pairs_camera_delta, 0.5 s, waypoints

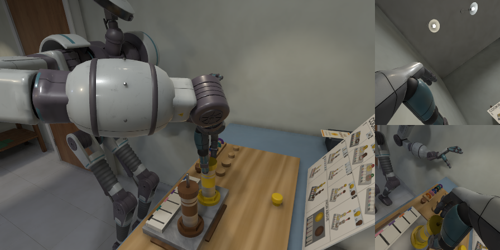R 61 105 644, 5 92 40, 25 -40 88, 58, tips 22 19 153, 34 97 155, 9 97 155. L 160 -169 1094, 87 17 -47, 8 87 48, 119, tips 21 14 152, 30 -130 154, 6 -130 154. Base. Camera 543, -5 -91 -40

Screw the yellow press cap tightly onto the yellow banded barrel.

R: position x=+0 y=-1 z=+0 rotation rx=-3.8 ry=-57.5 rz=-24.8 grip=-1 thumb thumb_x=+0 thumb_y=+0 thumb_z=+0 index index_x=+0 index_y=+1 index_z=+0 middle middle_x=+0 middle_y=+1 middle_z=+0 | L: position x=+0 y=-1 z=+0 rotation rx=+0.0 ry=+0.1 rz=+0.0 thumb thumb_x=+0 thumb_y=+0 thumb_z=+0 index index_x=+0 index_y=+0 index_z=+0 middle middle_x=+0 middle_y=+0 middle_z=+0 | base forward=+0 left=+0 turn_left=+0.0
